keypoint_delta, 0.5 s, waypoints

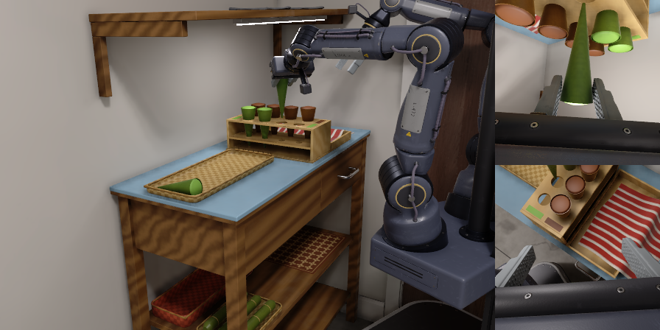R 294 161 1456, -58 81 -7, -11 0 99, 110. L 97 192 1386, -22 53 82, -97 0 -25, 38. Base. Camera 412, -1 30 95, 100 2 0

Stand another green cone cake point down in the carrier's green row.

R500500500 L500548497503495504495499499 B500500500
